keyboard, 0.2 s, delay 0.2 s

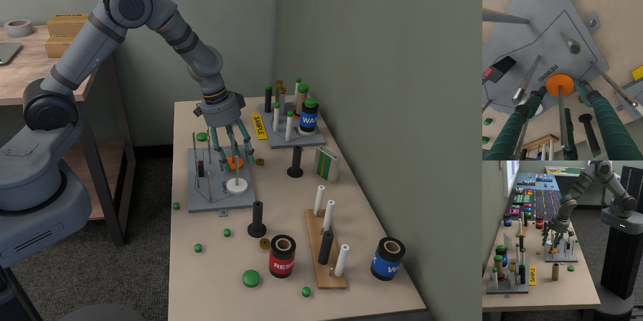R -5 680 858, 29 95 -11, -11 14 98, 68. Base. Camera 718, 0 62 78, 100 0 0

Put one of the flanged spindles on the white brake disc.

> z8
